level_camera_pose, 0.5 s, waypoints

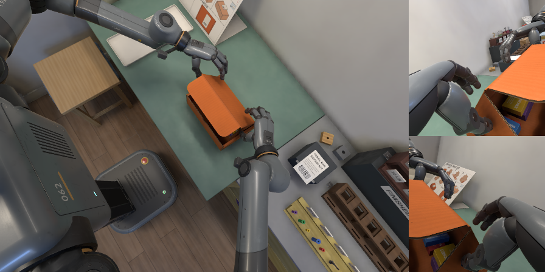R 179 656 203, -25 84 48, 32 -39 86, 58, tips 17 9 124, 27 84 125, 6 84 125, -16 84 121. L 63 656 375, 35 84 -41, -92 40 2, 58, tips 17 -9 124, 27 -84 125, 6 -84 125, -16 -85 121. Base. Camera 1595, 5 97 23, 100 -6 0
R545664301475584548532461586058t500500500i500500500m500500500r500500500 L516664344535584459408540502058t500500500i500500500m500500500r500500500 B500500500

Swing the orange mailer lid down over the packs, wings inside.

R542670295478584550528456585058t501501500i500501500 L510670342540584462410543502059t501499500r500499500
